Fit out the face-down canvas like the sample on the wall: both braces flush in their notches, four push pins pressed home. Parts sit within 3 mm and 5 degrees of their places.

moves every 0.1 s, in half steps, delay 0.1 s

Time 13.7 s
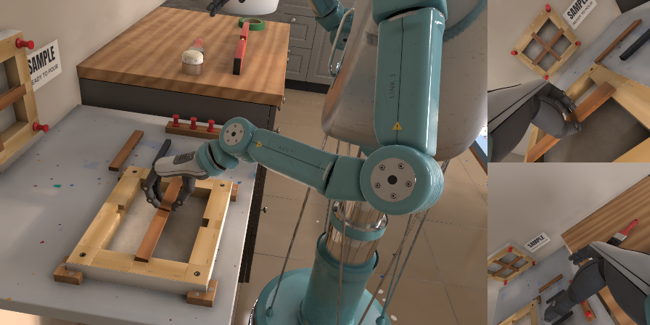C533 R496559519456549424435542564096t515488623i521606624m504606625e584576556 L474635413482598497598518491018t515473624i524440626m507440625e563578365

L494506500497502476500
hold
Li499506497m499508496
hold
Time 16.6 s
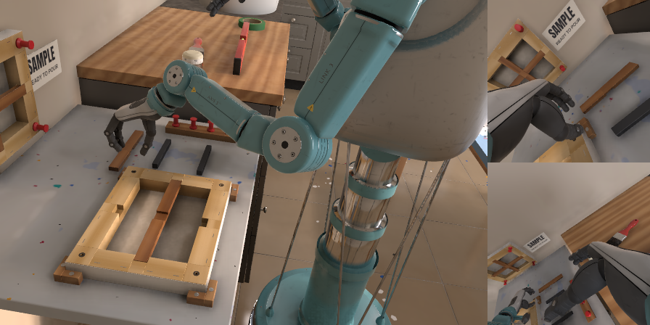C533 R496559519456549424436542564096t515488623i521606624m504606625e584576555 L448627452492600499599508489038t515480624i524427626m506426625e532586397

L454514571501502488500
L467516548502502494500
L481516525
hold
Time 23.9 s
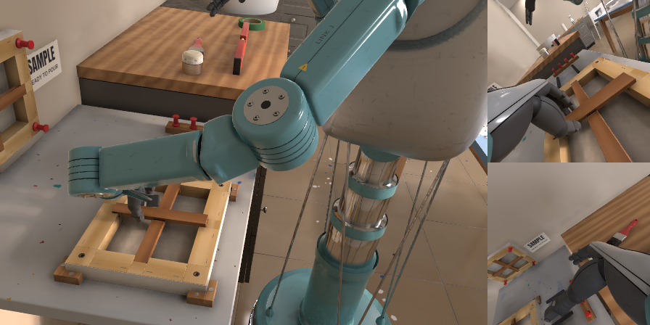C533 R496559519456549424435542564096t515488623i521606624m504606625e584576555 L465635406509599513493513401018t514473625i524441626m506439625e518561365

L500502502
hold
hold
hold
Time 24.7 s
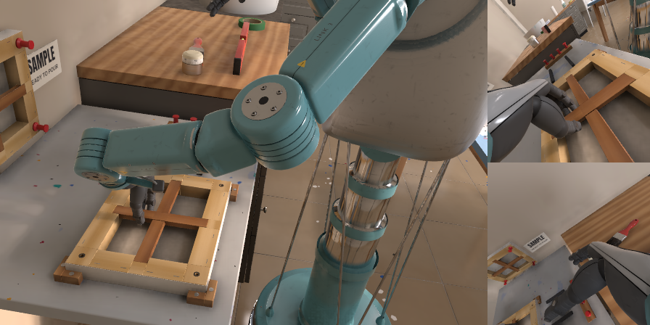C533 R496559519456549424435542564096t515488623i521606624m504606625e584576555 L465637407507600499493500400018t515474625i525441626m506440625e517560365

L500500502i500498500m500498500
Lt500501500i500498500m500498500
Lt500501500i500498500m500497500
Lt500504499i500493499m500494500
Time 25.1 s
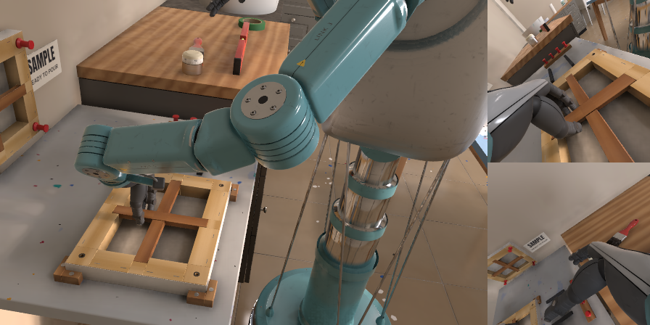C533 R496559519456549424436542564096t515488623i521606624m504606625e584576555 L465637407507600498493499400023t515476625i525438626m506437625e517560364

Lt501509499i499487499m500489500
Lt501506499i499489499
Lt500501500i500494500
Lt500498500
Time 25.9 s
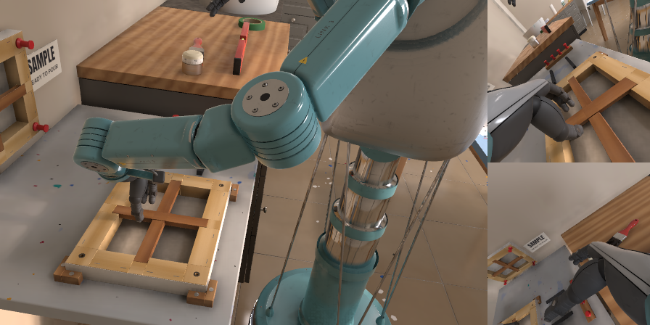C533 R496559519456549424435542564096t515488623i521606624m504606625e584576555 L465633408507600498493499400040t515481624i524426625m506426625e517558363

L532460564503506510500
L541476586505510514500
L546490596505512516500
L546498600505512516500
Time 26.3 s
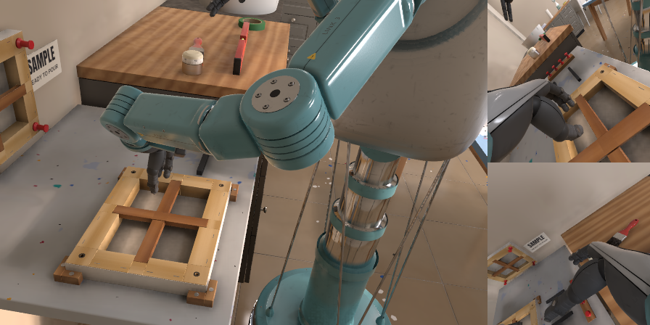C533 R496559519456549424435542564096t515488623i521606624m504606625e584576555 L471626422498600500487500401040t515481624i524426625m506426625e520556358

L546500600507510516500
L546500600507510516500
L546500598505512518500t500495500i499505500m500505500
L546500600505512518500
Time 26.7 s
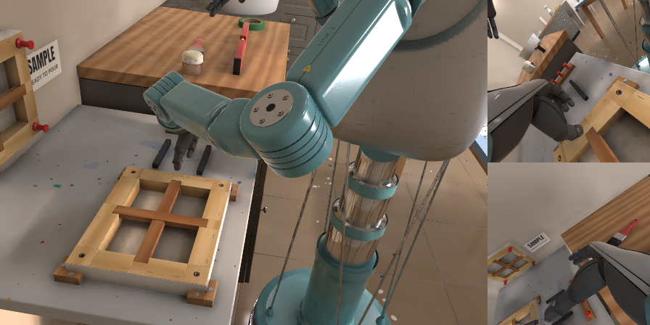C533 R496559519456549424436542564096t515488623i521606624m504606625e584576555 L480626444486599505480502402039t515481624i524426625m506426625e521561363

L546500600507510516500i500505500m500505500
L546500598507510516500i500501500m500501500
L546500598505512518500t500491498i500504499m500504499
L546500598505512518500t500499500i500501500m500501500
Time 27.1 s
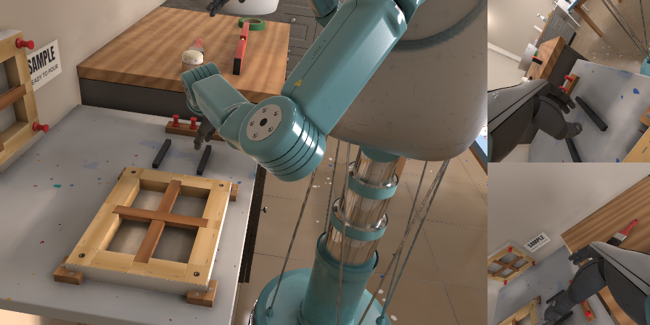C533 R496559519456549424436542564096t515488623i521606624m504606625e584576555 L489626465475596510471502404029t515476624i524431625m506431625e521570372

L546500598505512518500t501493499i500504500m500504499
L546500598505512516500t500503501i500498501m500499501
L546502596505510516500
L543500592505510516500i500498500
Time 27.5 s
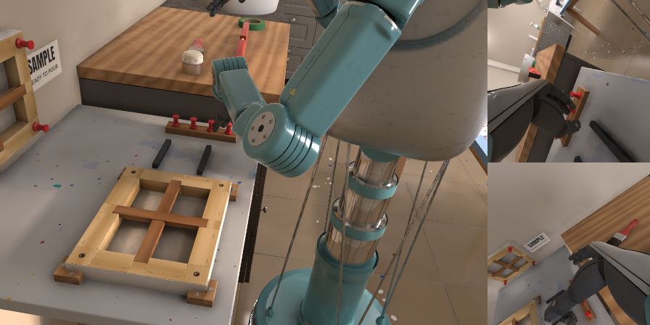C533 R496559519456549424436542564096t515488623i521606624m504606625e584576555 L498626486464592515463501407023t516472624i524433625m506433625e523579387

L536500576505508514500m500499500
L525500555503506510500
L514502531502504506500
L507500514
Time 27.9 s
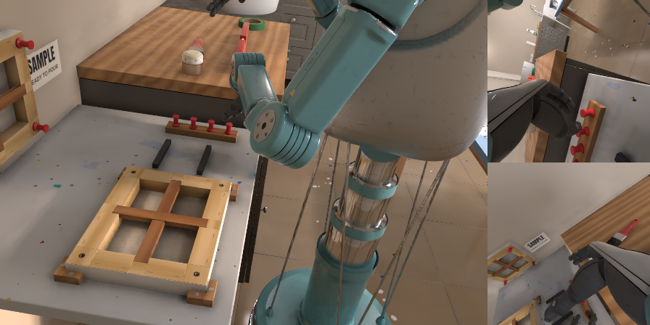C533 R496559519456549424436542564096t515488623i521606624m504606625e584576555 L504626501457588519458500409027t515474624i524432625m506432625e526584400

hold
hold
hold
L498516500
L498530500
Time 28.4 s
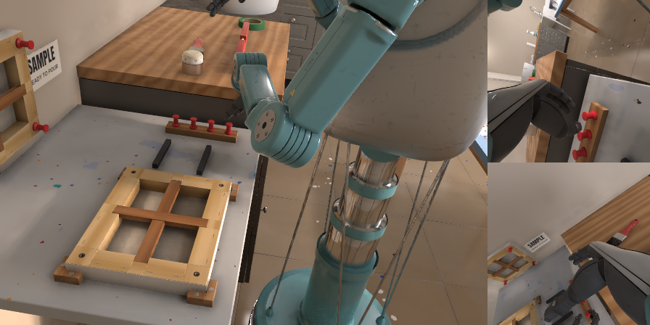C533 R496559519456549424435542564096t515488623i521606624m504606625e584576555 L505626502457588520458500409027t515474624i524432625m506432625e527584402

L500538500
L500536500
L502534500
L502528500t500497500i500502500m500503500
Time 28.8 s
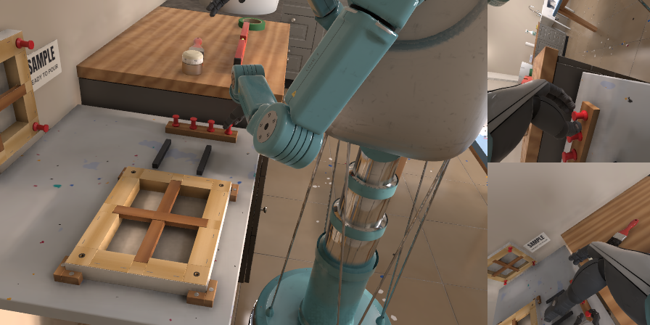C533 R496559519456549424436542564096t515488623i521606624m504606625e584576555 L505634502457588520458500409027t515474624i524432625m506432625e528585402

L500518500t500495500i500505500m500505500
L500510500m500505500
L500504500t500496500i500505500m500505500
Lt500496500i500505500m500505500
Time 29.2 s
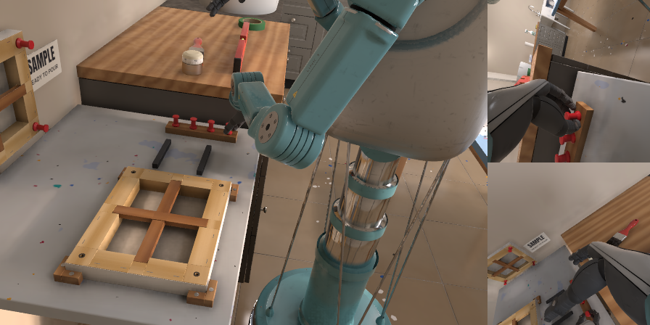C533 R496559519456549424435542564096t515488623i521606624m504606625e584576555 L505637502457588520458500409018t515470624i524436625m506437625e529585402

Li500505500m500505500
Lt500496500i500505500m500505500
Lt500496500i500505500m500505500
Lt499500500i500505500m500501500
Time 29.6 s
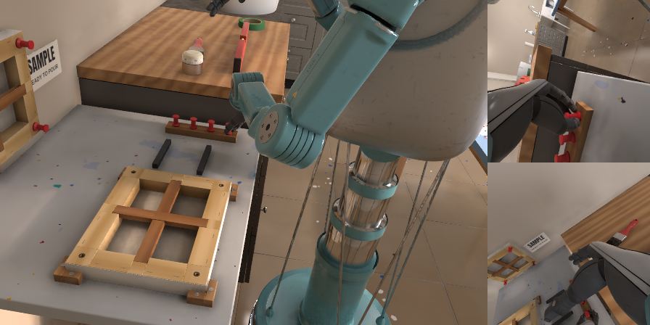C533 R496559519456549424435542564096t515488623i521606624m504606625e584576555 L505637502457588520458500409009t516466624i524442626m506442626e529585402

Li500506500
Lt500498500i500503500m500502499e514506503
Lt501491498i499502499m500505498e537516510
Lt502486496i499503498m500507497e551522515
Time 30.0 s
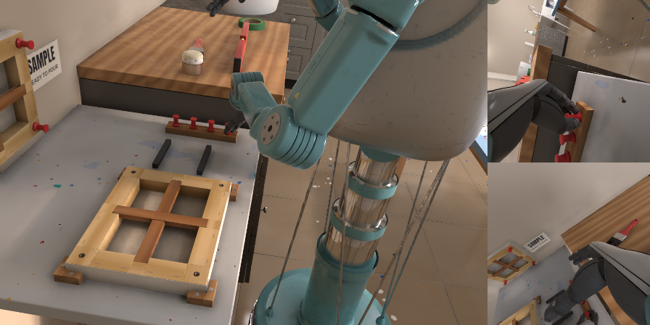C533 R496559519456549424435542564096t515488623i521606624m504606625e584576555 L505637502457588520458500409007t515467625i524446626m506443626e530586403

Lt502483494i498505497m499508496e557522519
L500500502t501489496i499504498m499506497e560518525
L500494500t501490497e551512523
L500482500m500507497e529506512
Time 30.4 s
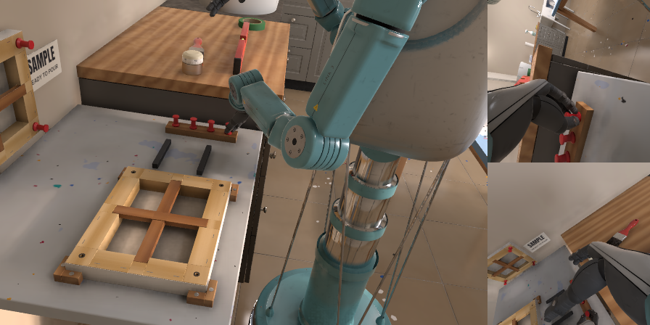C533 R496559519456549424435542564096t515488623i521606624m504606625e584576556 L505637502457588520458500409005t516464624i523446625m506443626e541590406

L500466496
L497456486t500491497
L496456466500498500500
L494466432500494498500
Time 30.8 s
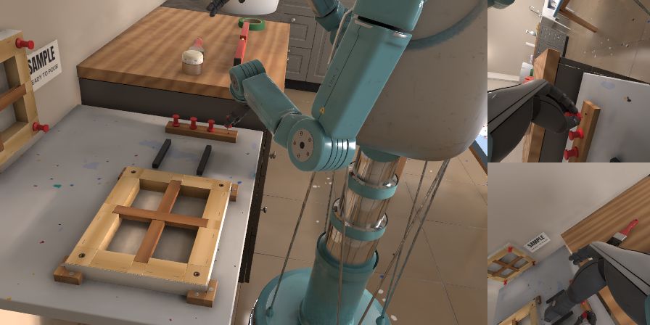C533 R496559519456549424435542564096t515488623i521606624m504606625e584576555 L505630500457588520458500409004t516464624i524446625m506443626e544590407

L493480406500492498500t499490497
L492490394498492498500t499488497m500507497e519486409
L490494392498492498500t500487495i499505498m500508496e521480409
L490496392500492498500t500486495m499509496
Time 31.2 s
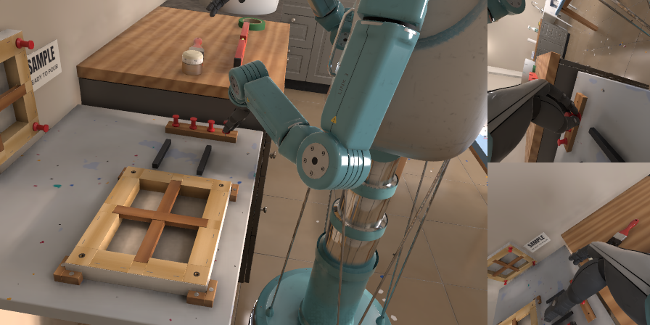C533 R496559519456549424435542564096t515488623i521606624m504606625e584576555 L503626480457589517463500407004t516464624i524446625m507443626e546589391

L490498392500490498500
L492498390498490498500
L492498392498492498500e517448409
L490498392500492496500t499488496m500508496e517440413
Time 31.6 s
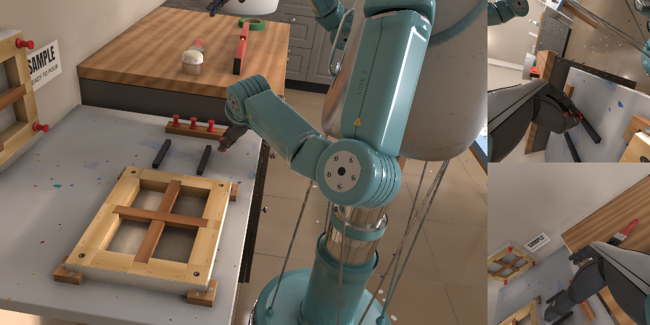C533 R496559519456549424435542564096t515488623i521606624m504606625e584576555 L502625457457589514469500405004t516464624i524447625m506443626e550581371

L490498392500492496500t499487496m500509496
L490498392498492498500t499491497i499503499m500507497
L490498392498490498500t499490497
L490498392498490498500t499488496m500508496e512414437
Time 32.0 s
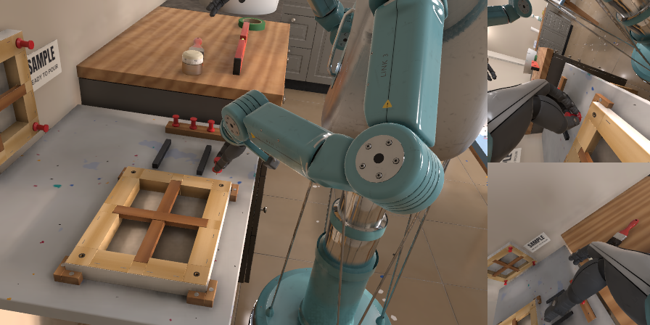C533 R496559519456549424435542564096t515488623i521606624m504606625e584576556 L500624434458590512474501403004t516464624i524447625m506443626e553566352

L492498392498492498500t499487496i499504499m499509496e513416447
L492498390498492498500e518422457
L490498390500490498500m499509496e530440470
L490498392500490498500t499487495i499504498e560480491
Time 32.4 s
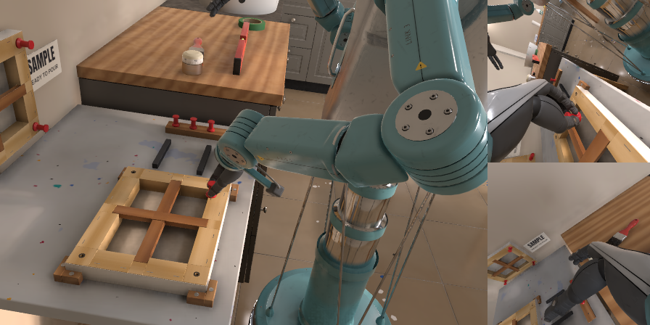C533 R496559519456549424435542564096t515488623i521606624m504606625e584576555 L498623411459591508481500402003t516464624i524447625m506443626e556548341

L492498392498492498500e581520511
L492498390498492498500e577538524
L492502392498492498500e556536525
L492508400498492498500e533532522
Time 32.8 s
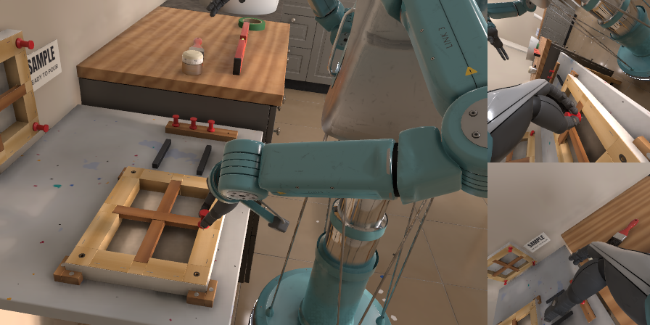C533 R496559519456549424435542564096t515488623i521606624m504606625e584576555 L497623387460591506487500401003t516464624i523447625m506443626e570549342

L493512414498494498500e513522513
L494516438500496498500
L498516462500496498500t498489496i499503499
L499510484t498492498i500502500m500507497
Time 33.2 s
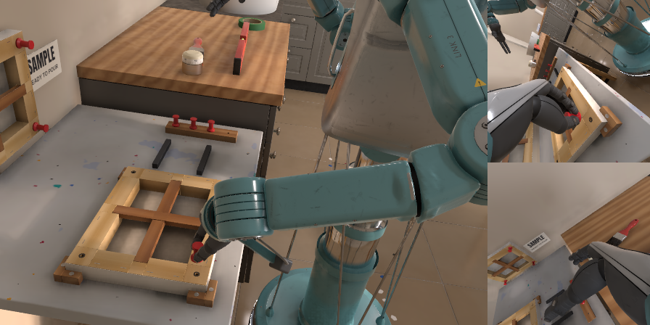C533 R496559519456549424436542564096t515488623i521606624m504606625e584576556 L496625371461592504490501400003t516464624i523447625m506443626e574553345

hold
Lt498491497
Li499501499
hold
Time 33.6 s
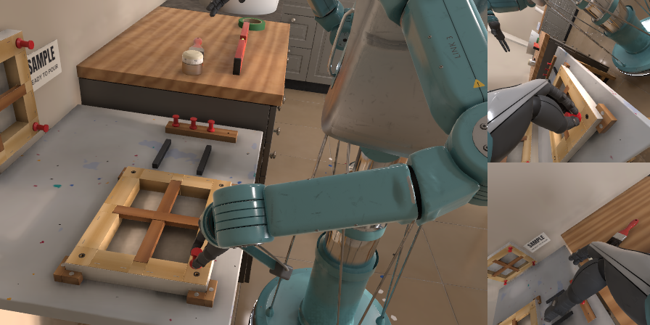C533 R496559519456549424435542564096t515488623i521606624m504606625e584576556 L496626370461592504491500400004t515464624i524447625m506443626e574554345

L500506502500500498500
L502514502502500496500
L502516502
L500512500
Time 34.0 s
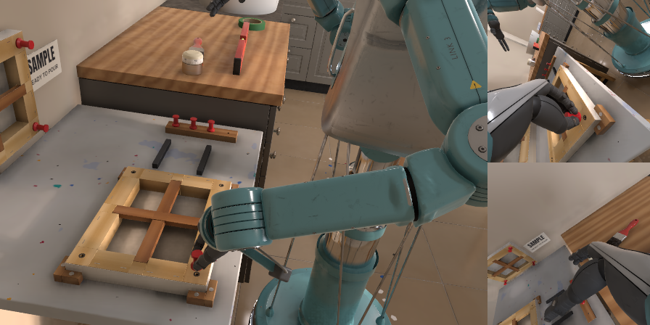C533 R496559519456549424435542564096t515488623i521606624m504606625e584576556 L496628370463593504492501400004t515464624i523447625m506443626e573554345

L500512500
L500514500
L500516500
L500522498t499490497m500508496
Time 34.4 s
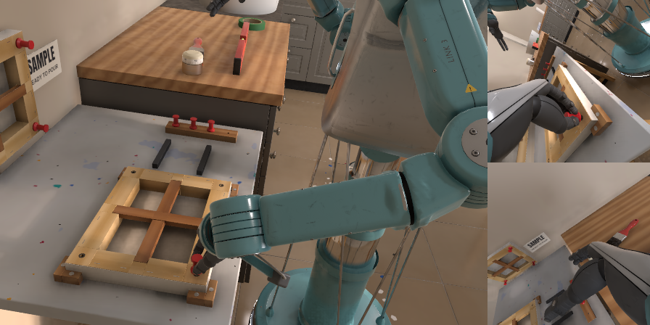C533 R496559519456549424435542564096t515488623i521606624m504606625e584576556 L496630370463593504491501400004t515464624i523447625m506443626e572556346

L498526494500500498500t499489496i500502499
L497528488502500498500t500487495i500503499m500509495
L495530486504500498500t502486495i499505498m499509496
L493528486504500498500
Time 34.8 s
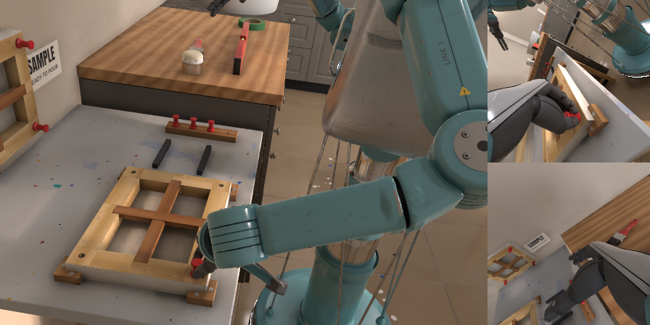C533 R496559519456549424435542564096t515488623i521606624m504606625e584576556 L496633370463593507491503400004t515464624i524447624m507443625e571558347

L495530486504500498500t501491497i499503499m499506497
L495530486506500498500t501495499i500502500m500505499
L493528486502498498500
L495528490492498498500
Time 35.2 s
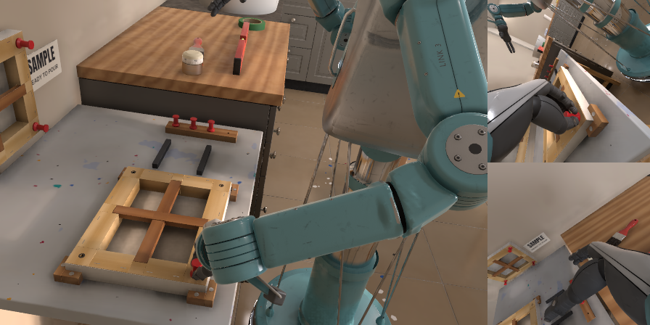C533 R496559519456548424435542564096t515488623i521606624m504606625e584576556 L496633370464592513490510401005t515464624i523446624m506442626e569559348

L498518496486498501500
L500504502488498503500
L500496504
L500492502t500494498
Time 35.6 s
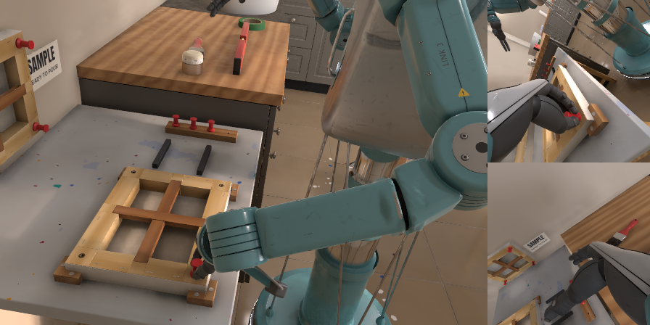C533 R495560519456549424436542564096t515488623i521606624m504606625e584576556 L496633370463593507491504400005t515464624i524446625m506443626e571558347

L500492502t500492498m500506497
Lt500490497i499503499m500507497
hold
Lt500489496m499508496
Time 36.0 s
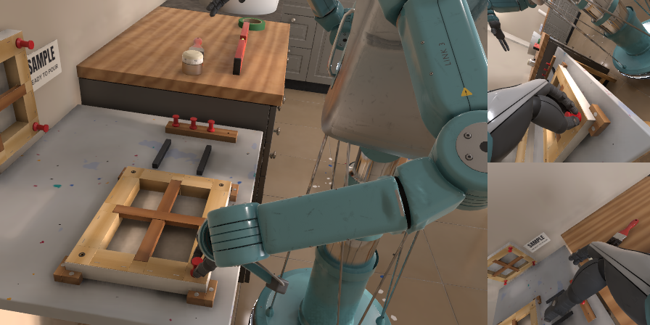C533 R496559519456549424435542564096t515488623i521606624m504606625e584576556 L496632370463593506491503400004t516464624i524447625m507443626e572558347

Lt500488496i499504499
L500500500498500500500t500493498i499502499m500505498
L500502500496500500500t500499500i500501500m500501500
L502504502t500501500i500499500m501499500e500492496
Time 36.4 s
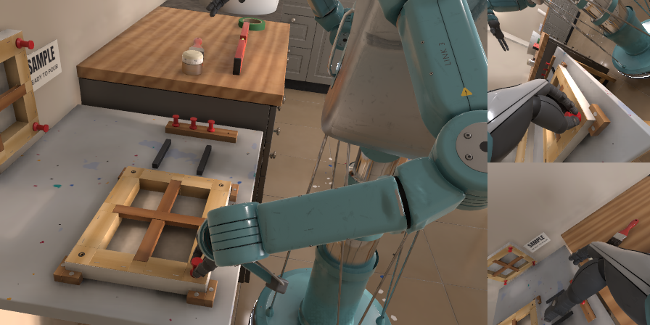C533 R496559519456549424435542564096t515488623i521606624m504606625e584576556 L496632370463593506491502400004t516464624i523447625m507443627e572557347

L502502502t500502500i500498500m500498500
Lt500502500i500497500m500497500
Lt500502500i500497500m500497500
L500494500t500506500i500491500m500492499
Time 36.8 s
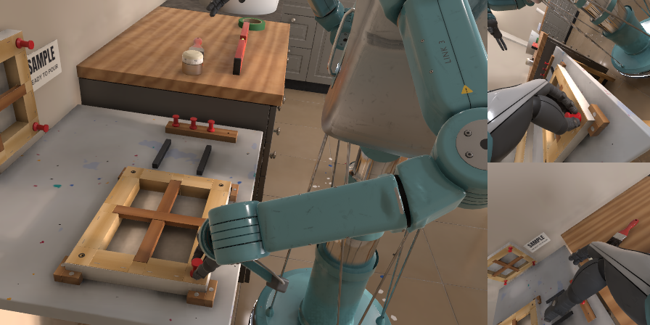C533 R496559519456549424435542564096t515488623i521606624m504606625e584576555 L496632370463593505491502400010t516467625i524445625m507440627e571557346

L500476498t500508500i500488500m500491499
L500454506t500506500m500493499
L499436522500502502500
L499436546m500500499e518492499
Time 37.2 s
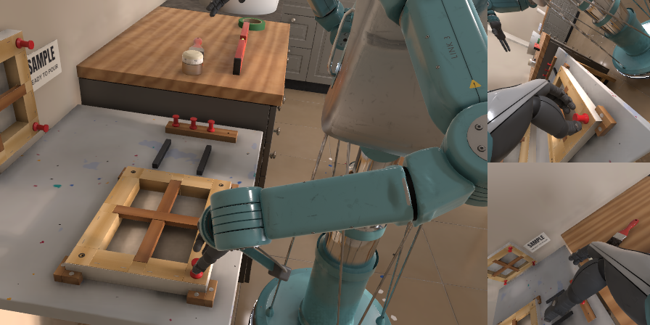C533 R496559519456549424435542564096t515488623i521606624m504606625e584576555 L496626371463593505491502400027t516474625i524433625m507431626e573554345

L498458576500502502500e511512509
L500484598500504502500
L498498606500504504500
L498504608500504504500
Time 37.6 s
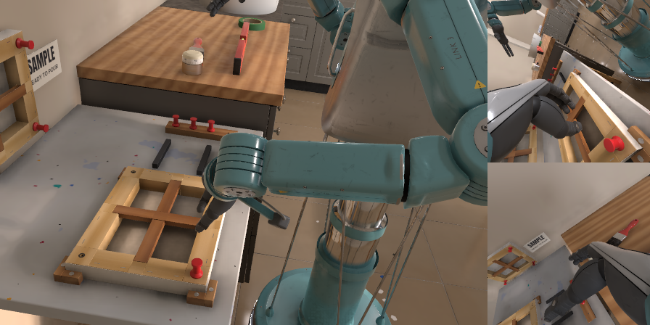C533 R496559519456549424436542564096t515488623i521606624m504606625e584576556 L495618388462592505489501401028t516475625i524432625m507432625e575554346

L498506608502504502500
L500506608502504502500
L498506608502504504500e455530517
L500506608502506504500e455538527
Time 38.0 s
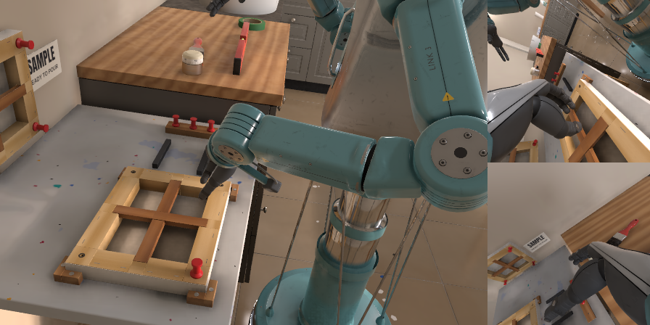C533 R496559519456549424436542564096t515488623i521606624m504606625e584576555 L495620411460591506486501401028t516475625i524432625m507432625e568560348

L500506606e460552542
L498508606500504502500e467564558
L498508608500504502500e470566568
L500506608500504504500e472562576
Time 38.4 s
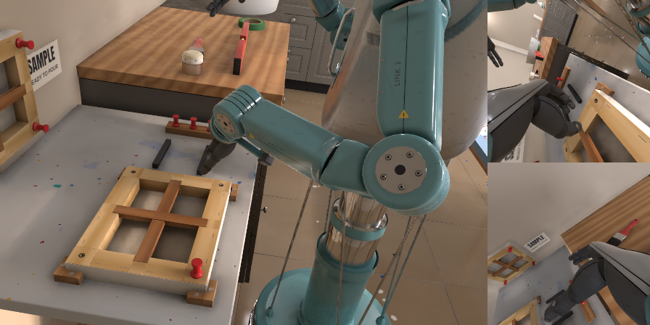C533 R496559519456549424436542564096t515488623i521606624m504606625e584576555 L494621434458590508483500401028t516475625i524432625m507432625e560570356

L500506608502504504500e474556580
L500506606502506502500e477552585
L500508606500506502500
L498508608500504502500
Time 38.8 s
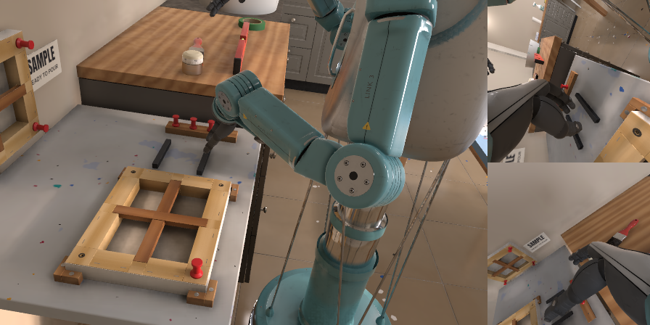C533 R496559519456549424436542564096t515488623i521606624m504606625e584576555 L494623457456589509480501402028t516475625i524432625m507432625e554583373

L498506608502504504500
L500506606502504504500
L500506606500504502500
L500506606500504502500e467506582
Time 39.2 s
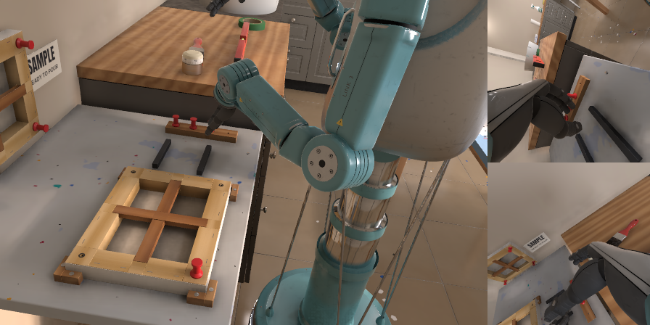C533 R496559519456549424436542564096t515488623i521606624m504606625e584576556 L493624480455588511477500403028t516475625i524432625m507432625e549590393

L500506602500504502500e448496563
L499506588502504502500e441488547
L498504564502504502500e450486533
L500502540e467488520
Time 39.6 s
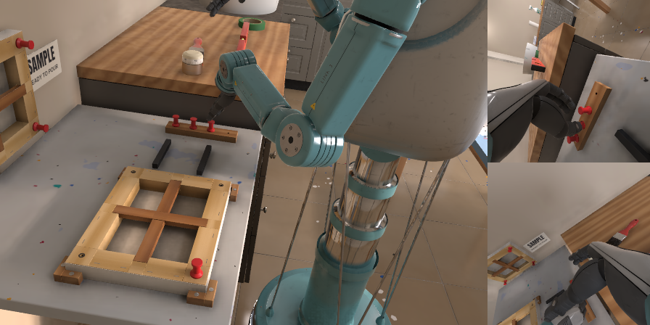C533 R495559519456549424436542564096t515488623i521606624m504606625e584576555 L493625500454588512474500403028t516475625i524432625m507432625e539589407

L501502516e484494507
Le494498500
L500500500500500500500
L500500500
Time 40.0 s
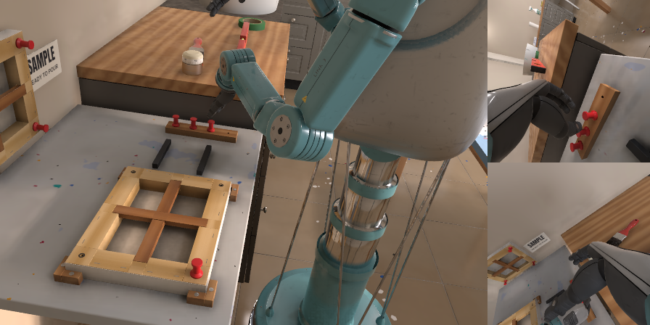C533 R496559519456549424435542564096t515488623i521606624m504606625e584576555 L493626504453588513474500403028t516475625i524432625m507432625e534588410

hold
hold
L500512500e492498494
L500526500e483496491
L498536498e488496493
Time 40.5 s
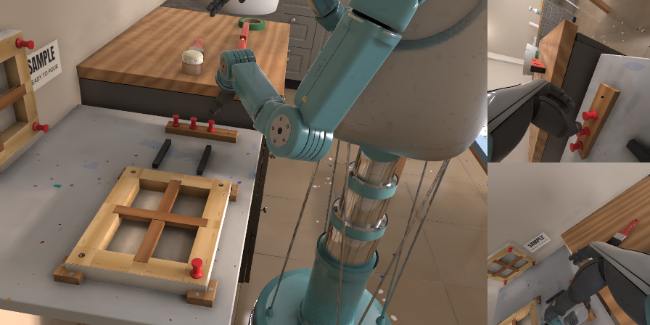C533 R496559519456549424435542564096t515488623i521606624m504606625e584576555 L493627504453587513474500403028t516475625i524432625m507432625e534588410

L498538498
L500536500
L502530500t500497500m500501501
L500520500t500494500i500504501m500504501
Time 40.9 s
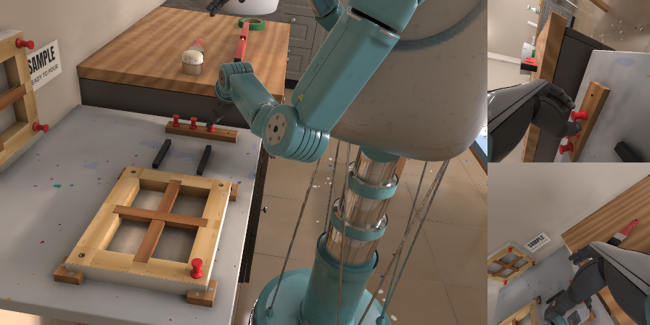C533 R496559519456549424435542564096t515488623i521606624m504606625e584576556 L492634504453587512474500403028t516475625i524432625m507432625e533587409

L500512500i500504500
Lt499495500i500505500m500506500
Lt499495500i500506500m500506500
Lt500495500m500506500
